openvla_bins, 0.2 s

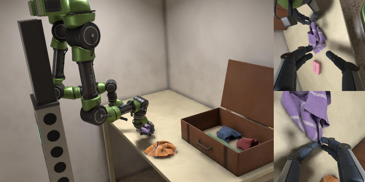R 80 259 1707, 51 64 57, 78 -63 0, 7, tips 0 -12 145, 12 12 147, -12 12 147. L -55 167 1784, 71 68 20, -71 66 26, 35, tips 0 26 146, 12 -25 147, -12 -25 147. Base. Camera 815, -9 -95 -31

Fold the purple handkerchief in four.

128 128 128 128 128 128 0 128 130 128 128 125 128 128 125 128 128 128 128 128 128 128 71 128 128 128 128 128 128 128 128 128 128 128 128
